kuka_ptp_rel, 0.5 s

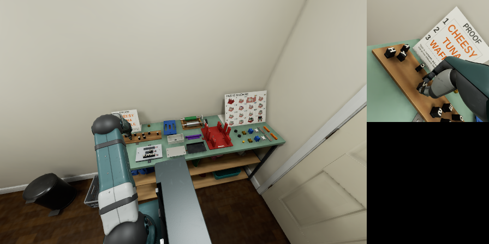R joints 82 55 82 6 -2, 165 -675 42, -2 0 -100, 16 -99 0, 4, tips 15 33 125, 15 60 126, 6 44 74. Torso joints 637. Base. Head -105 41. Camera -82 91 797, -20 -73 -66, -97 26 0

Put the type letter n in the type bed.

PTP_REL {A1 0.67, A2 -3.80, A3 2.79, A4 0.99, A5 -0.12}
GRIP(0.0)
SET_middle({middle_x 0.1, middle_y 0.2, middle_z -2.6})
